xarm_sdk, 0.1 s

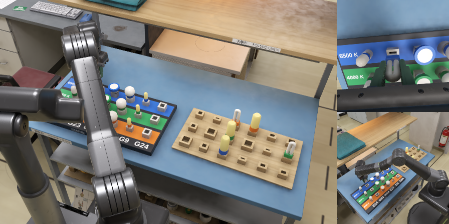R 634 397 982, 3 0 -100, -1 -100 0, 25. Base. Camera -411 -335 1997, 66 25 -71, 36 -93 1
arm.set_servo_cartesian([634.3, 397.2, 981.7, -179.9, -2.0, -0.4])
arm.set_gripper_position(194)
base.move(0.0, 0.0, 0.0)

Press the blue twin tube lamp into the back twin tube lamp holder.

arm.set_servo_cartesian([634.6, 397.1, 980.6, -179.9, -1.9, -0.4])
arm.set_gripper_position(4)
base.move(0.0, -0.1, 0.0)
